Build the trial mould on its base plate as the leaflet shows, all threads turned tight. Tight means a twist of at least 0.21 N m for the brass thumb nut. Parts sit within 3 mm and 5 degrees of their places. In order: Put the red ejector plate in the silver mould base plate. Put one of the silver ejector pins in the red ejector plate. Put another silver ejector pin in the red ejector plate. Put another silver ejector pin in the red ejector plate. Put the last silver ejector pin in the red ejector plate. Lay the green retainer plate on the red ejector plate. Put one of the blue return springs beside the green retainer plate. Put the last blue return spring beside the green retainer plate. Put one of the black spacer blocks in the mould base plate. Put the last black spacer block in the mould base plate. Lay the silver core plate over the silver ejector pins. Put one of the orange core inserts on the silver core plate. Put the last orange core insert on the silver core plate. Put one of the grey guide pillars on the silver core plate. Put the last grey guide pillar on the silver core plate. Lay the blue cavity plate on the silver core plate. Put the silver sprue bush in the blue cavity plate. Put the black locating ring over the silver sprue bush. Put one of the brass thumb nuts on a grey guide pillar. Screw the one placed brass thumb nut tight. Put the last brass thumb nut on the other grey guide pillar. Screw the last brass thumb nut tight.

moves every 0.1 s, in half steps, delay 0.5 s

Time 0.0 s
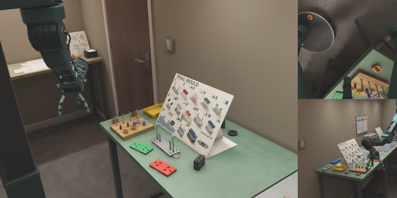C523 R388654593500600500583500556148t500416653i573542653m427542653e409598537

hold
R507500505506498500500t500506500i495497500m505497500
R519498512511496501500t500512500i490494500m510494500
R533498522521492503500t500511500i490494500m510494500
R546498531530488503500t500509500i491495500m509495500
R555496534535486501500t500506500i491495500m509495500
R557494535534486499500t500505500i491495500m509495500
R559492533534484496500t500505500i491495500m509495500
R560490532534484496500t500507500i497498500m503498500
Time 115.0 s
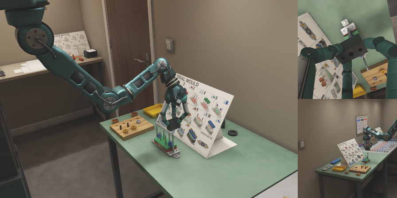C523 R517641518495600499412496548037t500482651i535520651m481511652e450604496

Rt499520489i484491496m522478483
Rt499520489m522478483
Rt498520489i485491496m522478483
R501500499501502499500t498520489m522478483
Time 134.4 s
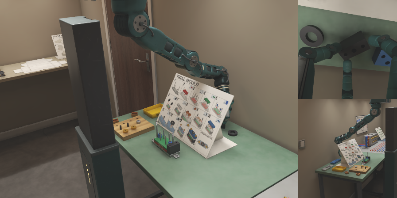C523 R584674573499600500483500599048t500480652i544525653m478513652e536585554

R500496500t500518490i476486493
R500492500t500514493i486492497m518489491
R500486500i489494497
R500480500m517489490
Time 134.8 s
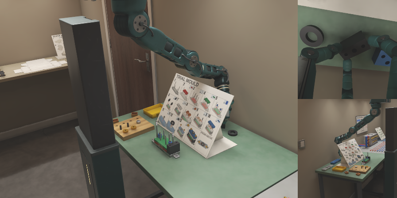C523 R584674573499600500483500599043t500481652i541524652m480512652e536585554

R500480500m517488490
R499482499t500515493i487492497m519487489
R500488500t500517491i484491495m521486487
Rt500519490i482489494m523484485
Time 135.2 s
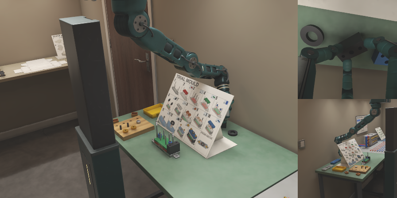C523 R584673573499600500483500599038t500482652i536521652m480511652e534588553

Rt500520489i480488494m524483484
Rm523483484
Rt499520489m523482484
R501490499501496499500t499520489i481489494m523482484
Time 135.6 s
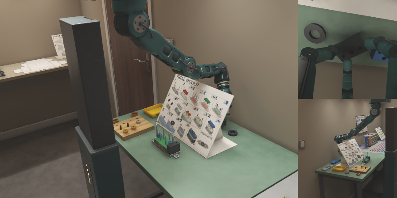C523 R584669573499600500483500599038t500482651i536521652m481511652e532591551

R504476496501488499500t499520489m523482484
R508460491500480500500t499520489m523482484
R511442488500472500500t499520489m522481484
R513432485499466499500t499520489m522481484
R512430484499464499500t499520489m522481484
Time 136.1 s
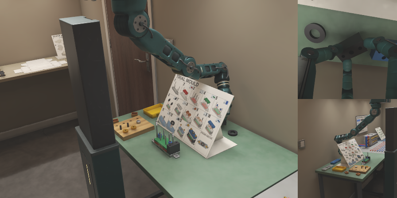C523 R584668573500600501481499598037t500482651i536521651m481511651e531592551

R513428485500466500500t499520489m522480484
R513428485500466500500t499520489i482489494m522480484
R512428489501466499500t499520489m522480484
R510426492501468496500t499520489i482489495m522480484
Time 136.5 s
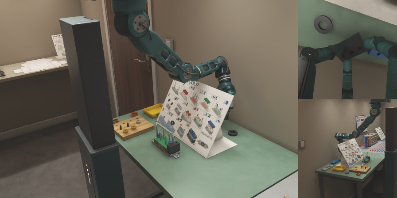C523 R587655570500600500460500592037t500482651i536521651m481511651e527598547

R506422497502474491500t499520489i482489495m522480484
R502418504506480487500t499521489i483489495m522479484
R496414513510488483500t499521489m522479484
R491408522513494477500t499520489i483489495m522479484
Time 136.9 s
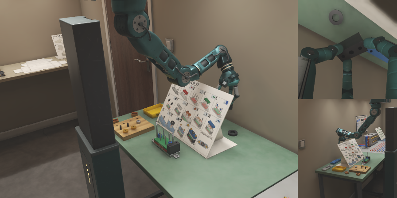C523 R589641568501600501441500580037t500482651i536521651m481511651e526600544

R490406526516498474500t499520489i483490495m522479483
R489408527517500475500t499520489i484490495m522479483
R490424523515500478500t499520489m522478484
R492448517509500484500t499520489m522478483
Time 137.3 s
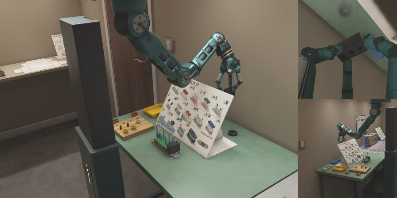C523 R590624569510599506429503570037t500483651i536521652m481511651e526600544

R496470507505500491500t499520489i484490495m522478483
Rt499520489i485490496m522478483
Rt499520489i485490496m522478483
Rt499520489i485490496m522478483
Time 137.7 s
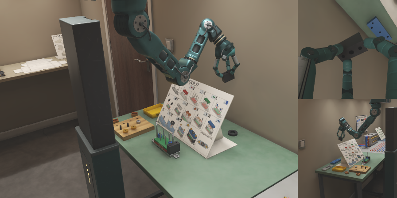C523 R588604574528594517429508570037t500482651i536521652m481511651e525599548

Rt498520489i485491496m521478483
Rt498520489i486491496m521477483 B497500500
Rt498520489i486491496m521477483 B488500500
Rt498520489i486491496m521477484 B476500500
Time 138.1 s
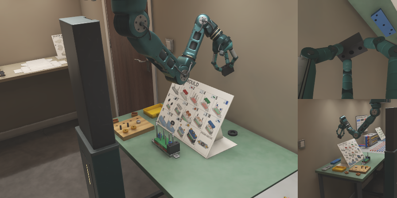C523 R588601575532593519430510570038t500482651i536521652m481511651e524599549

R493494496t498520489i486491496m521477484 B464500500
Rt498520489i487491496m521477483 B453500499
Rt498520489i487491496m521477483 B445500499
Rt498520490i487491497m520477484 B440500499
Rt498520490i487491497m520477484 B437500499
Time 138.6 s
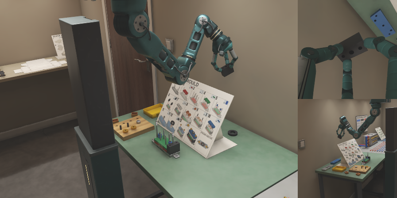C523 R585602574531593519430509570038t500482651i536521652m481511651e520599546

Rt498520490i488491497m520477484 B436500499
Rt498520489i488491496m521477483 B439500499
Rt498520489i488491497m521477484 B444500499
Rt498520489i488491497m520477484 B452500499
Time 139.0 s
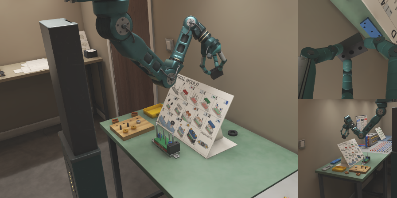C523 R563601562532593519430509571038t500482651i536521652m481511651e500599536

Rt498520489i488491497m520477484 B462500499
Rt498520489i488491497m520477484 B473500500
Rt498520490i488491497m520477484 B485500500
Rt498520490i488491497m520477484
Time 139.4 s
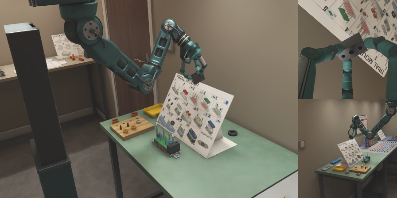C523 R540600549532593519430510571038t500482651i536521652m481511651e477599523

Rt498520490i488491497m520477484
Rt498520489i488491497m521477484
Rt498520489i488491497m521477484
Rt498520489i488491497m520477484
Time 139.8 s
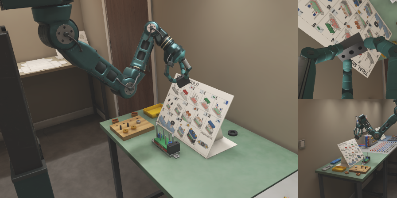C523 R529600543532593519430510571038t500482651i536521652m481511651e465599517

Rt498520489i488491497m520477484
Rt498520489i488491496m520477484
Rt498520489i488491496m520477484
Rt498520489i488491496m520477484
